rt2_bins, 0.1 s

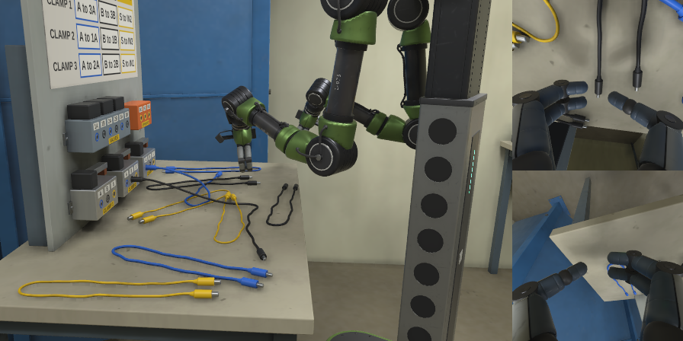R 432 -184 81, 36 13 -92, -34 94 0, 26, tips 0 -22 129, 12 21 131, -12 21 131. L 458 92 49, -11 -5 -99, 56 -83 -2, 26, tips 0 22 130, 12 -21 131, -12 -21 131. Base. Camera -321 1254 405, 52 -82 -25, -84 -54 1

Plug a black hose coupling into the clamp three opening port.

0 128 128 128 128 128 128 202 128 128 128 128 128 128 128 128 128 126 126 125 127 128 130 202 128 128 128 128 128 128 128 128 128 128 128 128
